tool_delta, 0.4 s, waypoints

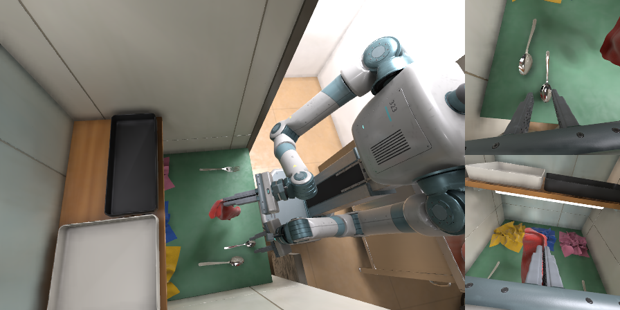R 74 779 167, -86 50 -12, -13 0 99, 4. L 216 1015 40, -41 90 -15, -34 0 94, 40. Base. Camera 1850, 11 91 40, 99 -12 0

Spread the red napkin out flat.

R500500500500500500502 L519506475495509506500
